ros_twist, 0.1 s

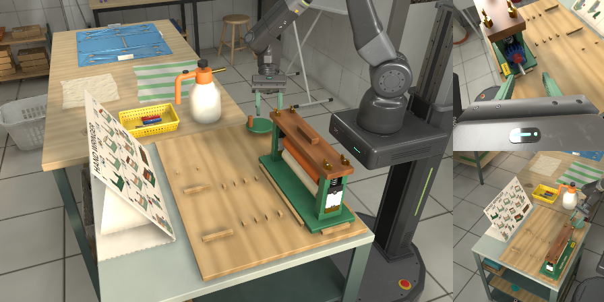R 428 -85 139, 26 69 -68, 94 -35 0, 57. Base. Camera 873 911 741, -24 -79 -57, -95 30 -2

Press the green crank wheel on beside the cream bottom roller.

twist: {linear: {x: -0.005, y: -0.050, z: -0.023}, angular: {x: -0.07, y: 0.03, z: -0.68}}
gripper: {position: 0.064}
cmd_vel: {linear: {x: 0.000, y: 0.000}, angular: {z: 0.00}}
